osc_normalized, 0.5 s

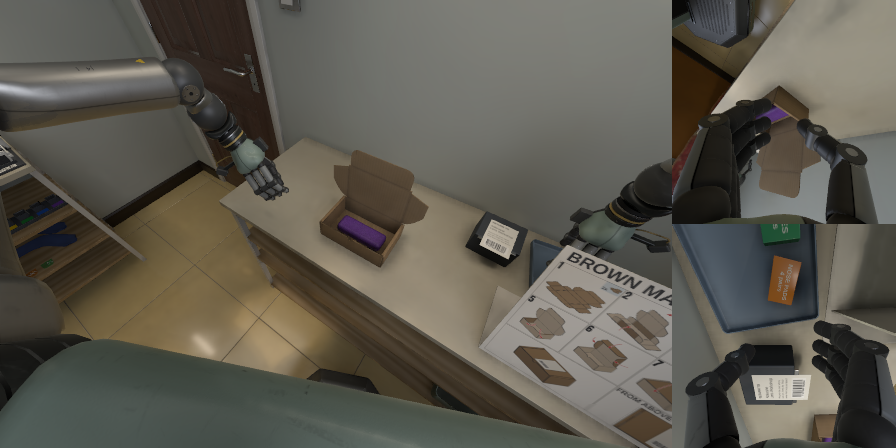R 527 -489 929, 1 0 -100, -92 40 -1, 67, tips 0 -44 145, 23 42 147, 0 41 146, -23 41 147. L 583 254 980, 0 -51 -86, 96 24 -14, 29, tips 0 24 145, 23 -23 146, 0 -23 146, -23 -23 147. Base. Head 10 52. Camera 129 12 1444, 60 11 -79, 17 -99 0

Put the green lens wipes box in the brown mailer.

[-0.303, -0.661, -0.093, 0.001, -0.002, 0.036, -0.07, 0.000, 0.000, 0.000, 0.000, 0.000, 0.000, 0.000, 0.000, 0.000, 0.000, 0.000, 0.000, 0.000, -0.002, 0.000, 0.000, 0.000, 0.000, 0.53, 0.000, 0.000, 0.000, 0.000, 0.000, 0.000, 0.000, 0.000, 0.000, 0.000, 0.000, 0.000, 0.000, 0.000, 0.000, 0.000, 0.000]
